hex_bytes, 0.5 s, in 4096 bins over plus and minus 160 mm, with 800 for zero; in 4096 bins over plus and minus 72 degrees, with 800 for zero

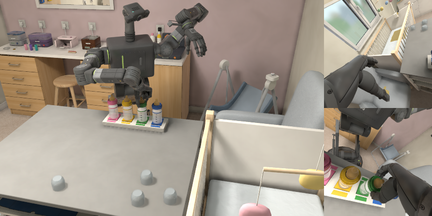R -121 710 1381, 0 100 0, 42 0 91, 46, tips 15 16 124, 24 77 125, 6 77 124, -10 40 63, -21 39 56. L 167 502 1565, 8 98 -15, -47 17 86, 96, tips 15 12 123, 21 -106 124, 4 -106 125, -13 -107 122, -28 -104 102. Base. Camera 848, -1 47 88, 100 2 0

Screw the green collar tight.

8287E488F7FA803CD9ACC8008008008008008008008008008027FC7D27FA80B7D57FE8167F2804801800000800800800800800800800800800800800800800800800800800800
